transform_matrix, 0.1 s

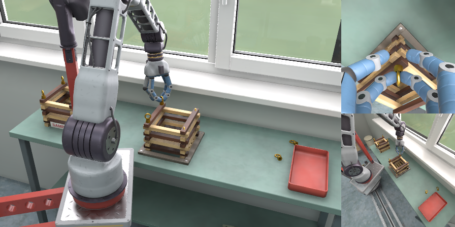R 512 417 868, 8 -18 -98, 92 39 0, 23, tips 18 -20 146, 18 19 146, -18 8 145, -18 -8 145. Base. Camera 484 -894 1584, 5 86 -52, 100 -5 0
matrix: -0.383 0.921 0.077 0.512 0.902 0.391 -0.182 0.417 -0.198 0.000 -0.980 0.868; gripper: 0.023; thumb: 0.018 -0.020 0.146; index: 0.018 0.019 0.146; middle: -0.018 0.008 0.145; ring: -0.018 -0.008 0.145
base: 0.000 0.000 0.000

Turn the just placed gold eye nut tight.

matrix: 0.119 0.993 -0.027 0.522 0.971 -0.122 -0.204 0.420 -0.206 -0.002 -0.979 0.868; index: 0.018 0.020 0.146; middle: -0.018 -0.009 0.136; ring: -0.018 0.008 0.136
